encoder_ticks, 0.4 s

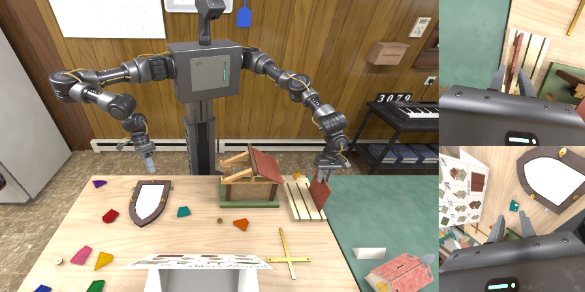R joints 99 74 -112 132 -60 -24 35, 437 -398 254, 41 8 -91, -87 -28 -41, 31. L joints 85 13 -121 26 -59 26 -88, 729 324 183, 16 -6 -98, -37 -93 -1, 29. Torso joints 853. Base. Camera 1131 -379 882, -72 31 -62, 39 92 1
3171,2890,774,3550,1367,1772,2441,31,3020,2197,668,2341,1376,2347,1042,29,853,0,0,2048

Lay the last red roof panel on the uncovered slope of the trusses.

3171,2890,774,3550,1366,1772,2441,31,3019,2195,666,2338,1377,2350,1043,0,853,0,0,2048
